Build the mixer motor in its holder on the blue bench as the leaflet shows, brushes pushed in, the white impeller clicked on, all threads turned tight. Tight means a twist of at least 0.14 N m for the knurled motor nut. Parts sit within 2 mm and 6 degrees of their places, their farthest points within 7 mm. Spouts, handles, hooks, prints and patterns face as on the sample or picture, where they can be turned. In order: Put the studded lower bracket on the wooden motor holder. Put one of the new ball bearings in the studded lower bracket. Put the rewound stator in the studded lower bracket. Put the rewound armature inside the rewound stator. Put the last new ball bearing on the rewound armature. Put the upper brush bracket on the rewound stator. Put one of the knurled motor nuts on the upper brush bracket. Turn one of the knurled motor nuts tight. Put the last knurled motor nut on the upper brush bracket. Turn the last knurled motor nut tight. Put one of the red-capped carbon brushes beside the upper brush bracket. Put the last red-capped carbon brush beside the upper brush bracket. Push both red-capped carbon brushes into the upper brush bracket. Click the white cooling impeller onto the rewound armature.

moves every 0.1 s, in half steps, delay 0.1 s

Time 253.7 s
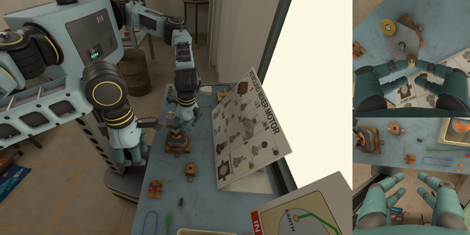C544 R465590309500600499503499400024t519480631i519520631m481521631r481480631e394541284 L502620358500600500554500584010t519513608i519487608m481486609r481514609e492553433

L499500527500348500500
L493500528500348500500t500501501
L491500527500346500500
L486500522500354500500t500502501
L488508517500392500500
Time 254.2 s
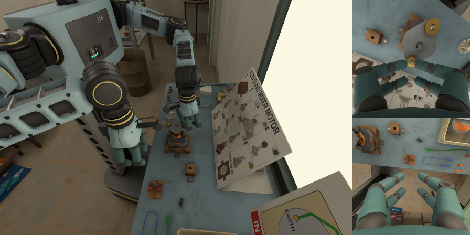C544 R465590309500600500503499400024t519480631i519520631m481521631r481480631e394541284 L502620362500600500455500589012t519513608i519486609m481486609r481514609e494555438

L493516508500446500500e498508501
L501516502500520500500
L508512494500582500500
L512510488500624500500
L511508481500644500500
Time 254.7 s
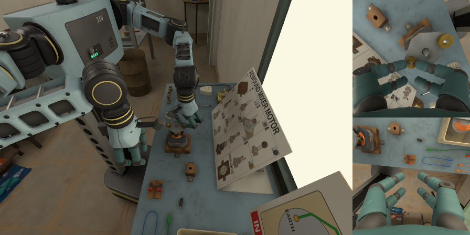C544 R465590310500600499503499400024t519480631i519520631m481521631r481480631e394541284 L501621363500600500432500573013t518515608i519485608m481486609r481514609e494557439

L506504480499652498500t500499501e492486469
L500500478499654498500e491484467
L496500478499654498500e490484469
L490500478499654498500i500502500e490488474
L486500480499654498500t500498500e491492476
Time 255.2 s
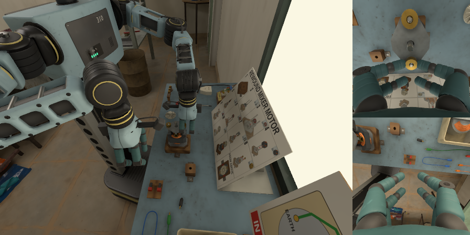C544 R465590310500600499503499400024t519480631i519520631m481521631r481480631e394541284 L502622359500600500525500597015t518516610i519484610m481486609r481514609e492554434

L482500484500646500500e491494482
L485500492500606500500i500503499
L489500496500562500500t501498499
hold
Lt501497499
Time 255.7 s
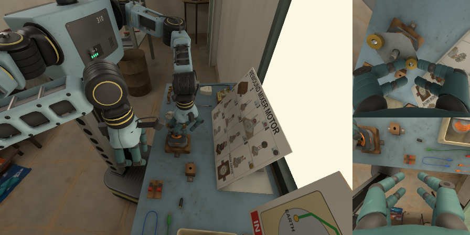C544 R466590310500600499503499400024t519480631i519520631m481521631r481480631e394541284 L500622356500600500589500545015t518515610i519484610m481486609r481514609e491553431

Lt501497498
Lt500497498i500503499
Li500504498
L499490503
L499482503499492498500t500497498
L505482506499452498500
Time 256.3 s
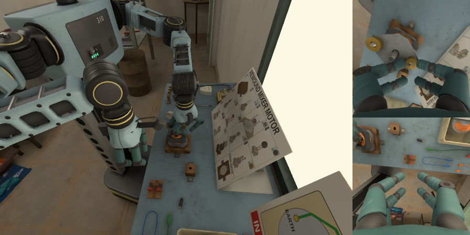C544 R466590310500600499503499400024t519480631i519520631m481521631r481480631e394541284 L499622356500600500591500541015t519515610i519484610m481486609r481514609e491553431

L511484510500408500500
L513492518500372500500t500497498i500504498e504502509
L513498523500356500500t499500500i500499500e506504513
L509500524500350500500t499501501e507506519
L506500526500348500500t500502501i500497501e508510521
